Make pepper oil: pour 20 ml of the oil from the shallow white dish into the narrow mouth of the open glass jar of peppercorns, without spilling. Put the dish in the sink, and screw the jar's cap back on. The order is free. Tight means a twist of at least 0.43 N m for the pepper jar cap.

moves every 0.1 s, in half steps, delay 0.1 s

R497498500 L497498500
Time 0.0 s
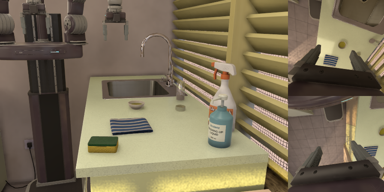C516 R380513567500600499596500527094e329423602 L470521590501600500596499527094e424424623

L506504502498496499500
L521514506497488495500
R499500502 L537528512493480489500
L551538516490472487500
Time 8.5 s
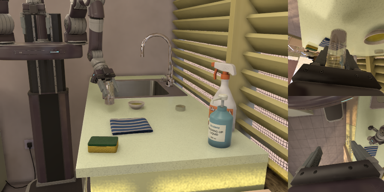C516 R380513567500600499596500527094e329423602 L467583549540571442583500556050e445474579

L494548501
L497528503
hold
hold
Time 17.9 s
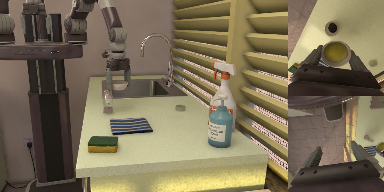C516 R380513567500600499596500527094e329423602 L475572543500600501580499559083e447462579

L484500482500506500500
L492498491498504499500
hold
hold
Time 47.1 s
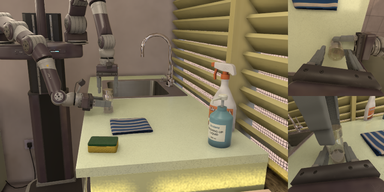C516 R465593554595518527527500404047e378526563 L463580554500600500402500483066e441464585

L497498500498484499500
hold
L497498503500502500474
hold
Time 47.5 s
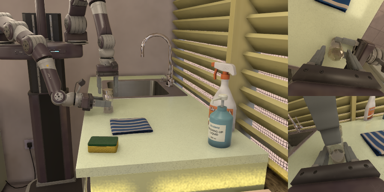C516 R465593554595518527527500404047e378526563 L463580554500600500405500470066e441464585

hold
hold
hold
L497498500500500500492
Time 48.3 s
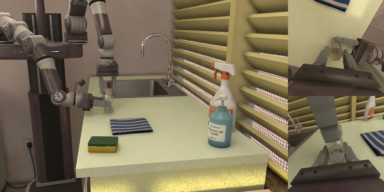C516 R465593554595517527527500404047e378526563 L463580554500600500404500471048e441464585

L497500500500568500500
L497502500500592500500
L499502502498606499500
L499502502500612500500
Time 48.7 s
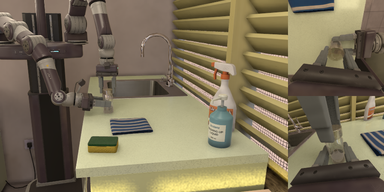C516 R465593554595517527527500404047e378526563 L463580554500600500403500524048e441464584

L499500502500614500500
L500500500500612500500
L500500500499612502500
L500500500499612502500
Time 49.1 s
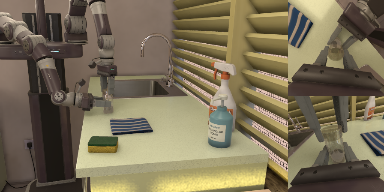C516 R465593554595518527527500404047e378526563 L463580554500600501450499587048e442464584

L500500500498612499500
L498500499498612499500
L498500499500612500500
L500500500499612502500
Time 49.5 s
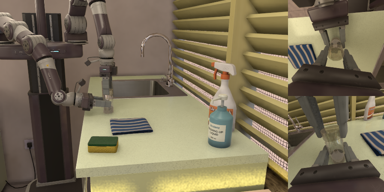C516 R465593554595518527527500404047e378526563 L463580554500600500528500596048e441464584

L500500500499614502500
L498500499498612499500
L498500499498612499500
L498500499500612500500
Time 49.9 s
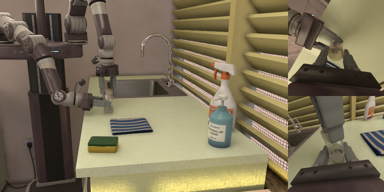C516 R465593554595518527527500404047e378526563 L463580554500600500589500545048e441464584

L498500499499614502500
L498500499499614502500
L498500499500612500500
L497500500500612500500
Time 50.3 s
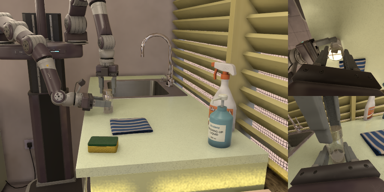C516 R465593554595518527527501404047e378526563 L463580554500600500594500466048e442464584

L497500500500604500500
L497500500499592502500
L497500500500574500500
L497500500500558500500
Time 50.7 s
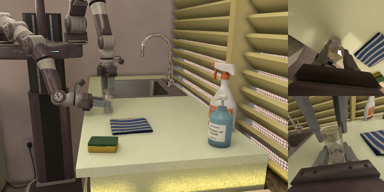C516 R465593554595518527527500404047e378526563 L463581554500600500550500413048e442464584

L497500500500542500500
L497500500500532500500
L497500500500520500500
hold
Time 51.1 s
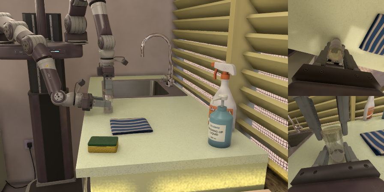C516 R465593554595518525525500403047e378525563 L463581554500600500525500403048e442464584

hold
R496498505500494500529 L497500503500506500522
hold
hold
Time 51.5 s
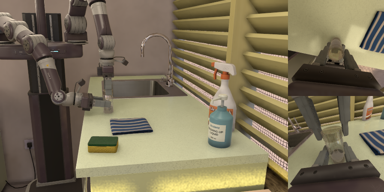C516 R465593554595518525526500403071e378526563 L463581554500600500522500403070e442464584

L497498500
R490494500 L497498500500496500500
R458482492 L496498502500474500500
R421470483 L496496502500448500500
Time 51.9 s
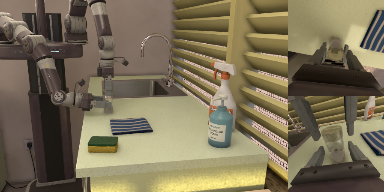C516 R463593554595518527527500404076e377523561 L463581554500600500524500403070e442465584

R402460477 L497496500500422500500
R407460478 L497498500501406498500
R440472488 L497498503501400498500
L497498503500400500500
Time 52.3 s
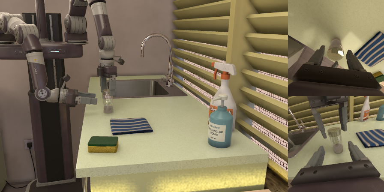C516 R445586549595518526527500404076e371511552 L463581554500600500574500432070e442464584

L500498503500398500500
L499498502500398500500
L497498500501398498500
L497498500501400498500
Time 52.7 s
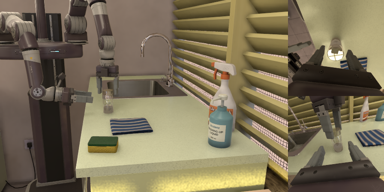C516 R445585549595518527527500404076e371511552 L463581554500600500600500499070e442464584

L497498500500412500500
L499498502498430499500
L499498502493460497500
L499500502486486491500
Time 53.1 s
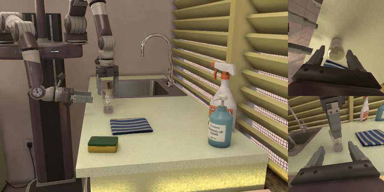C516 R444585549595518527527500404076e371511552 L463581554500600500584500554070e442464584

L498502499479498485500
L500502497474500481500
L500500497470500480500
L500500497470500480500
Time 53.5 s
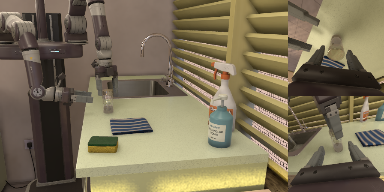C516 R444585549595518527528500404076e371511552 L464582553511598484583500556070e440463587

L501502498470500480500
L501502498471500479500
L501500498470500480500
L500498497470500480500
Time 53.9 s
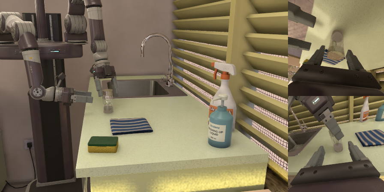C516 R445585549595518527527500404076e371511552 L464582552525590464583500556070e438465590

L498498499471500482500
L498498499471500482500
L500496500475500483500
L500496500480500486500
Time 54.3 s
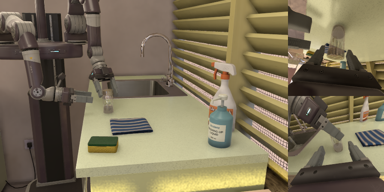C516 R444585549595518527527500404076e371511552 L464582552536576446583500556070e437471590

hold
hold
hold
L496498502498500499471
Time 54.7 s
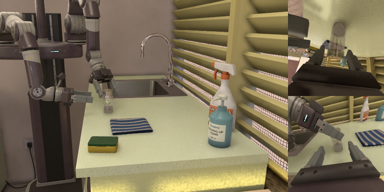C516 R445585549595518527527500404076e371511552 L465582552540571442583500556070e437473590

hold
L499498502
hold
hold
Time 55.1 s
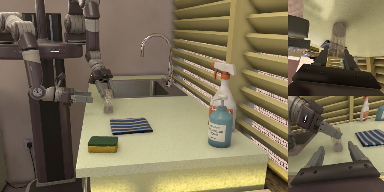C516 R444585549595518527527500404076e371511552 L465582552540571441583500556048e437473590

L497498500500500500492
hold
hold
L500474503
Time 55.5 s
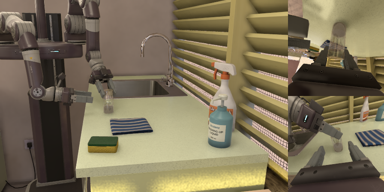C516 R445585549595518527527500404076e371511552 L465582552540571442583500556048e437473590

L511452509500496500500
L544454528500484500500
L578474550500474500500
L599488562500468500500
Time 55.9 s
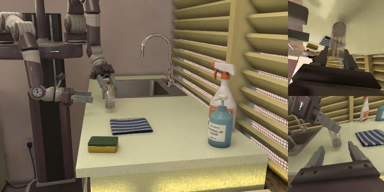C516 R444585549595518527528500404076e371511552 L471575556543571445579500562048e440466596

L604496566500466497500
L602498565500466497500
L599496565501466498500
L599496565500468500500
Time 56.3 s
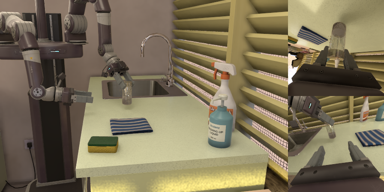C516 R445585549595518527527500404076e371511552 L492575569555571456562500578048e450467603

L599496568500470500500
L599498568501472498500
L601496566501472498500
L599496565501474498500
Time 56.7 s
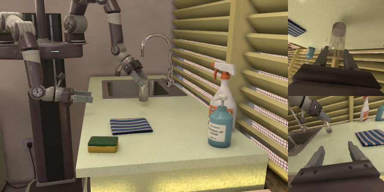C516 R444585549595518527527500404076e371511552 L513575583563571468545500589048e459468611

L596496565500476497500
L596494565498476499500
L598494567500478500500
L599494565501480498500
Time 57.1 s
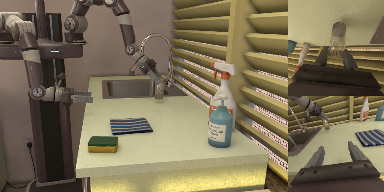C516 R445585549595518527527500404076e371511552 L533575597567571479529501596048e466472618

L598496564500480497500
L596498563498482499500
L587502558500484500500
L558518542501490498500
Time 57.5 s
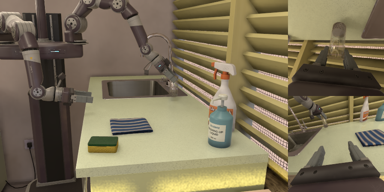C516 R445585549595518527527500404076e371511551 L553576610569571488517501599048e474479624

L528534523
L506532508
L499518502
hold
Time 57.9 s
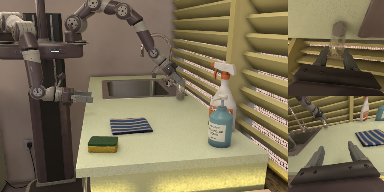C516 R445585549595518527527500404076e371511551 L560582614570571490514500599048e477486625

hold
L497498503
hold
hold
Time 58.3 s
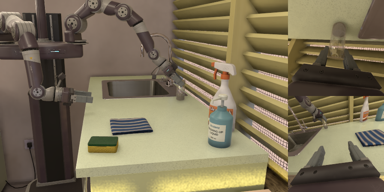C516 R444585549595518527527500404076e371511551 L560582614570571490514500599048e477486625

L497500500500498500532
hold
hold
hold
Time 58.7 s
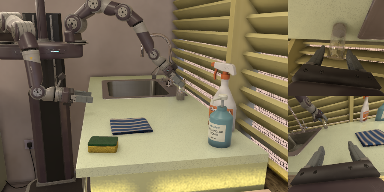C516 R445585549595518527527500404076e371511551 L560583614570571491513500599080e477486624

L496494502
L483482505
L469468506
L455450507
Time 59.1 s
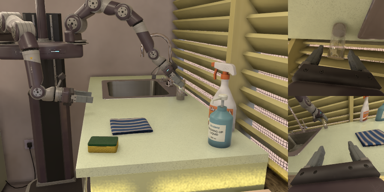C516 R445585549595518527527500404076e371511551 L558581614570571491513500599080e476482625

L447440508
L446430510
L448432510
L457442509
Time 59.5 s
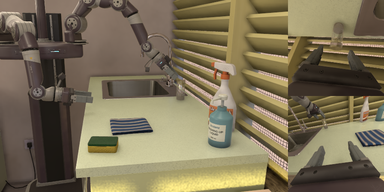C516 R444585549595518527528500404076e371511551 L547568616570570491513500599080e468468626

L467456506
L482474503
hold
hold
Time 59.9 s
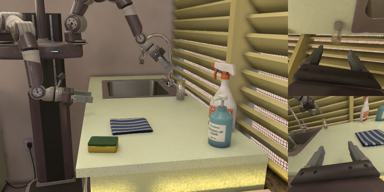C516 R444585549595518527527500404076e371511552 L542561616570571491513500599080e464462626

hold
hold
hold
hold
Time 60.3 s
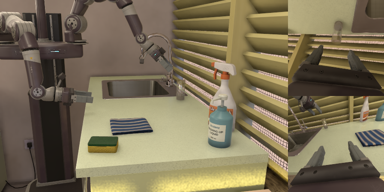C516 R445585549595518527527500404076e371511551 L542561616570571491513500599080e464462626

hold
hold
hold
hold
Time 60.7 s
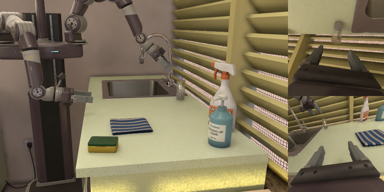C516 R445585549595518527527500404076e371511551 L542561616570571491513500599080e464462626

hold
hold
hold
hold
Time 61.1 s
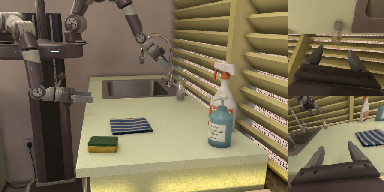C516 R444585549595518527527500404076e371511551 L542561616570571491513500599080e464462626

hold
hold
hold
hold
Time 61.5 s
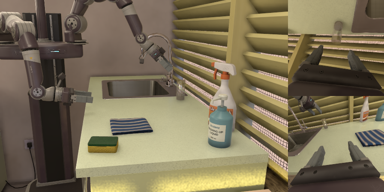C516 R445585549595518527527500404076e371511551 L542561616570571491513500599080e464462626

done
